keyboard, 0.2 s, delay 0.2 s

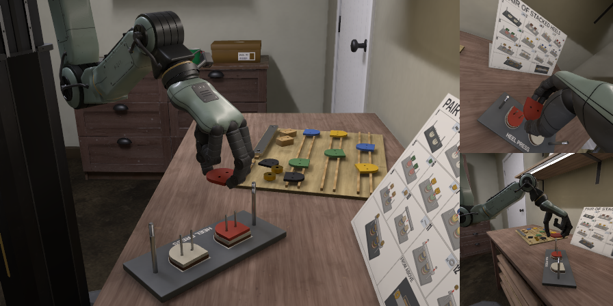R -21 304 722, 1 100 0, 71 0 -71, 50, tips 20 20 149, 31 87 150, 8 91 150, -13 52 67. Base. Camera 452, -1 35 94, 100 2 0

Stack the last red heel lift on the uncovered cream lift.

> a20 f20 s20 e4 x14
